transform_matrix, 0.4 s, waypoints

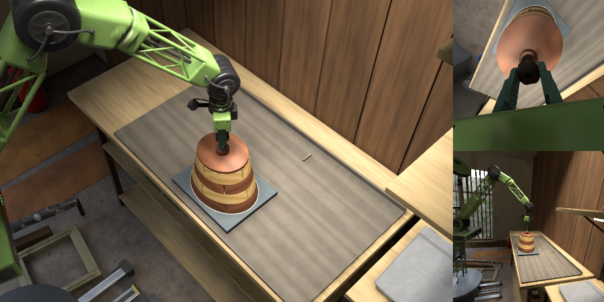R 841 -87 258, 0 0 -100, 39 92 0, 35. Base. Camera 430 -975 1372, 28 58 -77, 89 -45 -2
matrix: -0.920 0.392 0.000 0.841 0.392 0.920 0.000 -0.087 0.000 0.000 -1.000 0.258; gripper: 0.035
base: 0.000 0.000 0.000

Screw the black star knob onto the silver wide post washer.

matrix: -0.919 0.393 0.000 0.841 0.393 0.919 0.000 -0.087 0.000 0.000 -1.000 0.254; gripper: 0.022
